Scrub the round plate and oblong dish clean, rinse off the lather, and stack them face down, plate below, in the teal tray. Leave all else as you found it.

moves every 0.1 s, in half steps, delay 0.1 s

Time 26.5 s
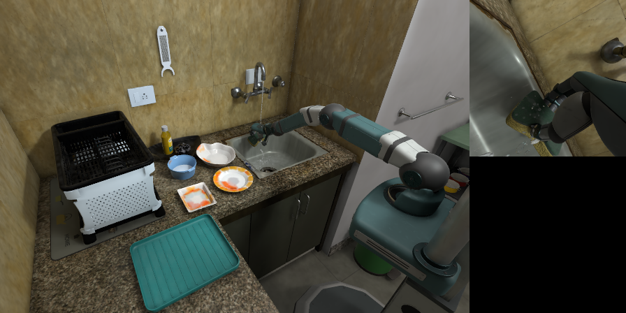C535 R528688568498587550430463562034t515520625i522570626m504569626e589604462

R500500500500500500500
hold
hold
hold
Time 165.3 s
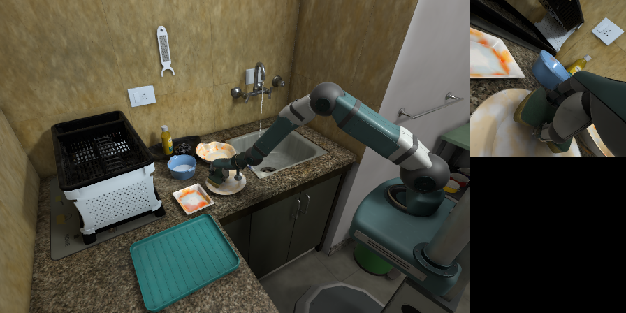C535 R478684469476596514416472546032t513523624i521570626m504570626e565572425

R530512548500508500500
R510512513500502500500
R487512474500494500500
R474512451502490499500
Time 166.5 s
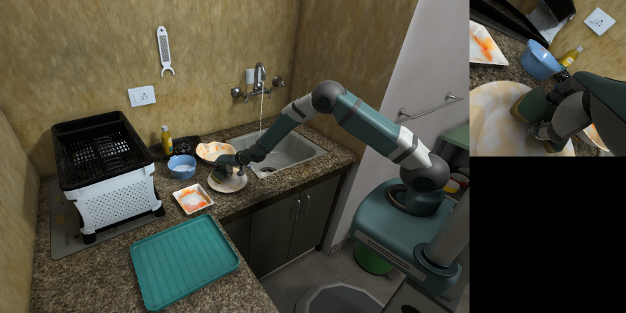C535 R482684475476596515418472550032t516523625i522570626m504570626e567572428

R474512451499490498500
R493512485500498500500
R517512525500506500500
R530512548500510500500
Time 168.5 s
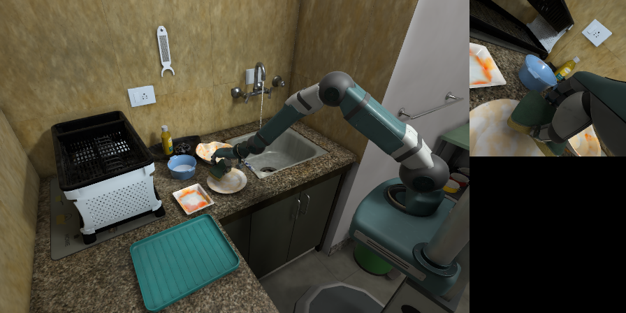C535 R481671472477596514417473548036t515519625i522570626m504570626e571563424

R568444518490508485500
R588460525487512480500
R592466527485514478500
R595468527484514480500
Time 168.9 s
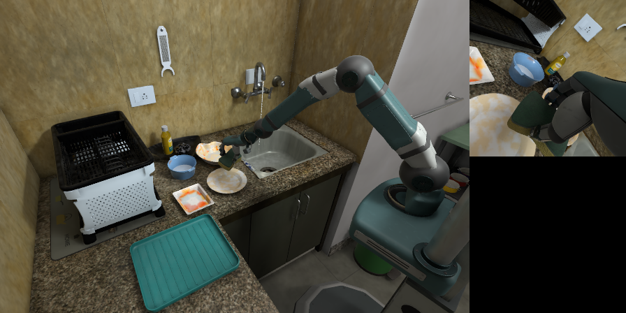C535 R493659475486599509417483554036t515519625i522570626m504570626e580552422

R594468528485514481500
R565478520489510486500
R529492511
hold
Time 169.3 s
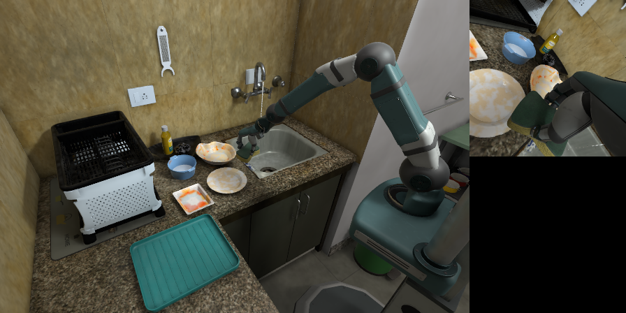C535 R511653479499600500422499562036t515519625i522570626m504570626e590545421

hold
hold
hold
hold
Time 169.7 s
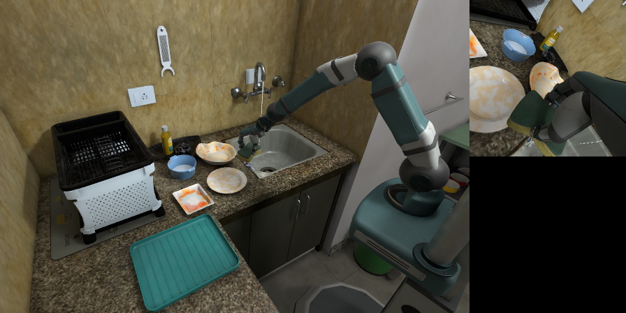C535 R512653479500600500422500563036t515519625i522570626m504570626e590544422

R501500502500500500500
hold
hold
hold
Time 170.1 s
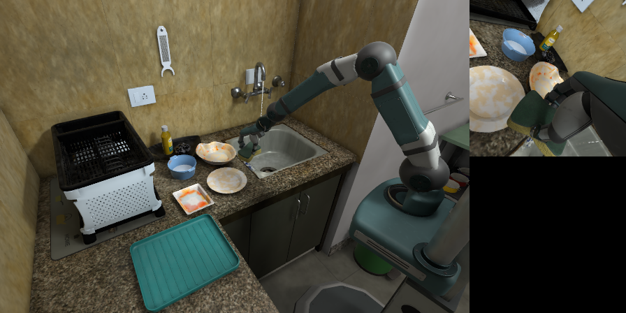C535 R512653480500600500422500563036t515519625i522570626m504570626e590544422

hold
hold
R467518490503498508500
R434538481504498515500
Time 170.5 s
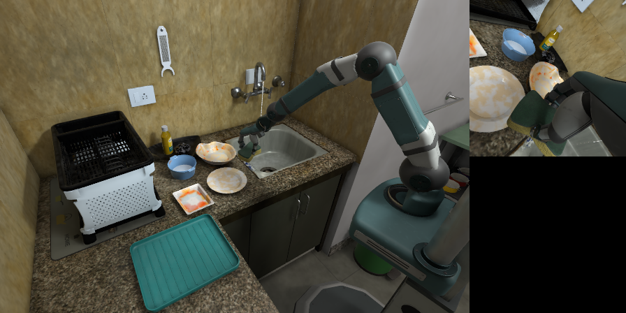C535 R512653480500600500422500563036t515519625i522570626m504570626e590544422

R418548473504498518500
R418546473503498520500
R421546474503498520500
R418548473503496520500
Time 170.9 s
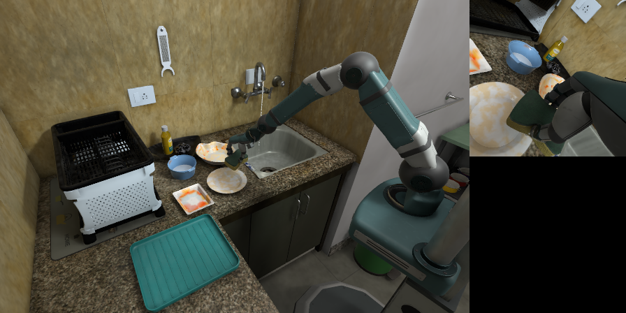C535 R496661475488599502422489561036t515519625i522570626m504570626e581552423

R416548474503496520500
R423548477500498520500
R445552482501500514500
R469558489500500510500
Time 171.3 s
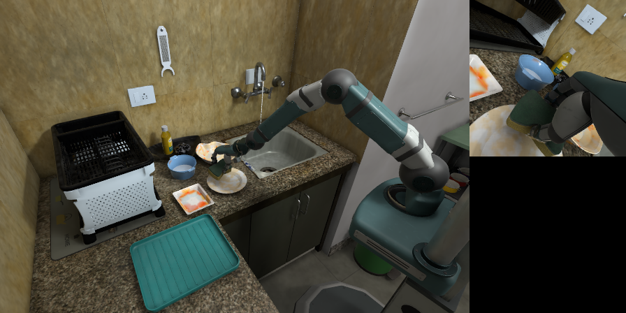C535 R479671470475597503422478559036t515519625i522570626m504570626e570564424

R488560494
R497556492
R497536474500496500500
R499522460500494497500
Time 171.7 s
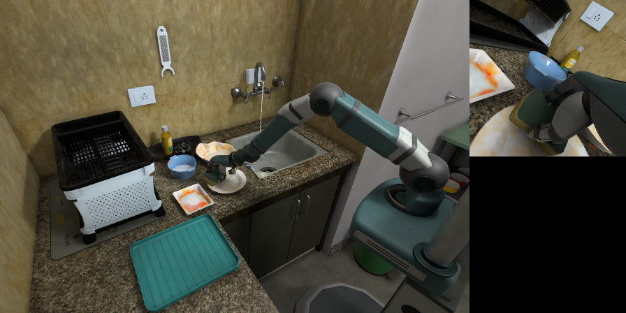C535 R475682469470595504424474559035t515520625i522570626m504570626e565573425

R501514489500498497500
R505514529499504498500
R509514554499508498500
R508512555499508498500
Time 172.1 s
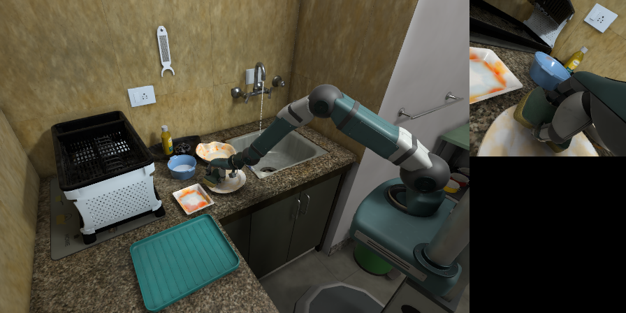C535 R474683467471595504423474558034t515521625i522571626m504570626e564574425

R502512516499502498500
R499512470500496500500
R498512446500492500500
R498512446499492498500
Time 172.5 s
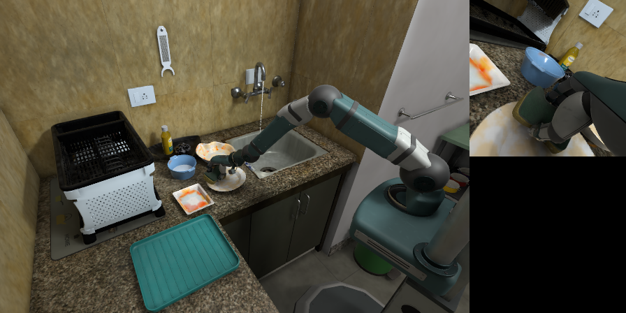C535 R475683471470595504424474559034t515521625i522571626m504570626e564575426

R500512484500498497500
R505512529499504498500
R508512555499508498500
R509512557499508498500
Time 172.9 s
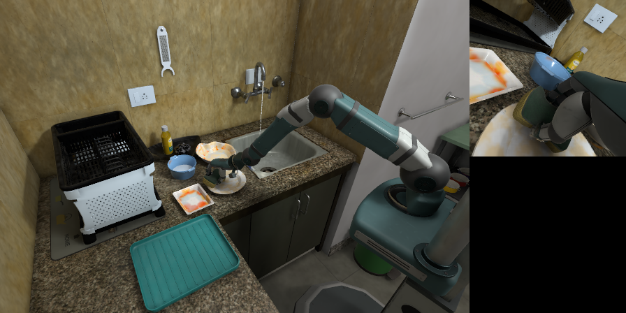C535 R474683467470595504423474558034t516521625i522571626m504569626e564574425

R504512518499502498500
R501512472499496498500
R497512444500492497500
R497512444500490497500
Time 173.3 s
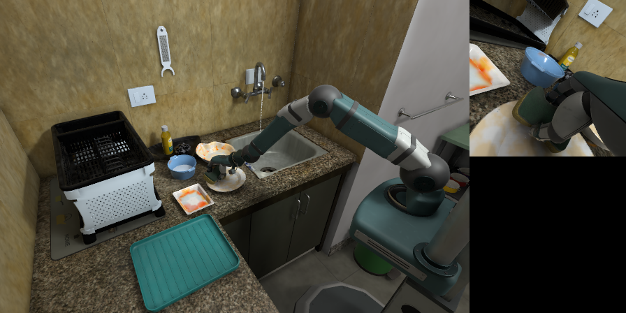C535 R475683471470595504424474560034t515521625i522571626m504569626e564575426

R500512484500498497500
R505512529499506498500
R508512555499508498500
R509512557499508498500
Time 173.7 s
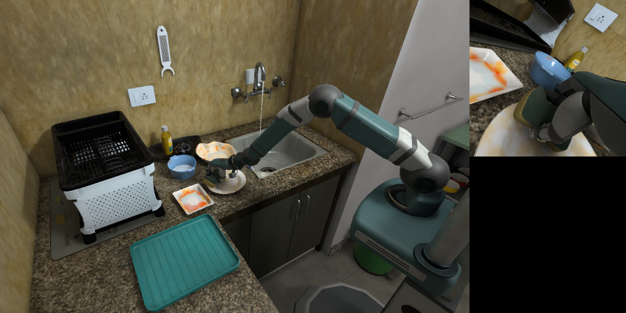C535 R474683467470595504423474558034t515521625i522570626m504569626e564574425

R504512518499502498500
R500512474500496500500
R499512470
R500512484
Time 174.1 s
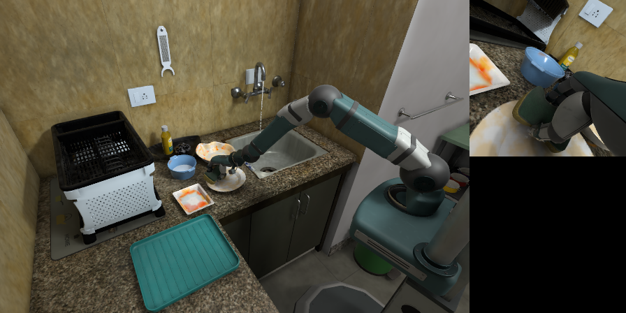C535 R475683471470595504424474560034t515521625i522571626m504569626e564575426

hold
hold
R498512471500496497500
R498514456500492497500
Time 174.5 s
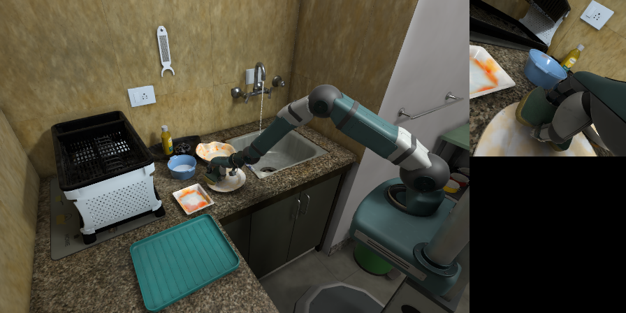C535 R475683470470595504424473559034t514521625i522571626m504570626e564574426

R502514486499498498500
R505514529498506497500
R508514555498508497500
R508514555499508498500
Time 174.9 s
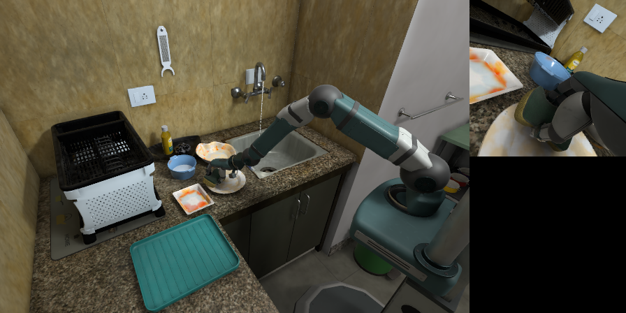C535 R474684467470595504423474558033t515521625i522570626m504569626e564574425

R505514516499502498500
R502514473499496498500
R496514447500492497500
R495514442500490497500
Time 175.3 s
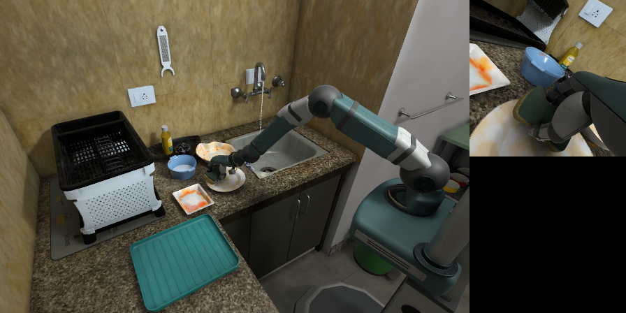C535 R475684471470595504424474560034t515521625i522571626m504569626e564575426

R501514482499498498500
R505514529499506498500
R508512555499508498500
R509512557499508498500
